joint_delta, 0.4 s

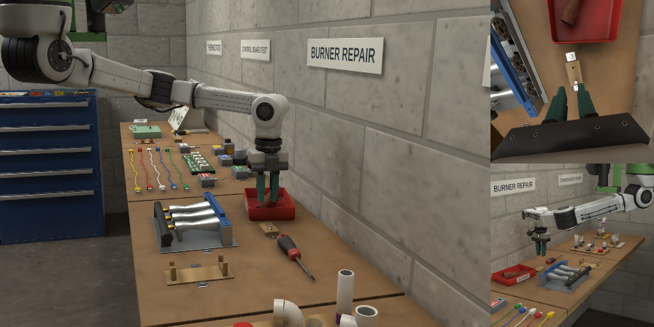R joints -50 76 93 83 -76 -85 58, 842 45 99, 0 0 -100, 100 -3 0, 23. Torso joints 474. Base. Camera 476 -1125 481, 25 94 -23, 97 -25 1

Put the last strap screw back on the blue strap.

R526465527451526546510500 T501 B500500500
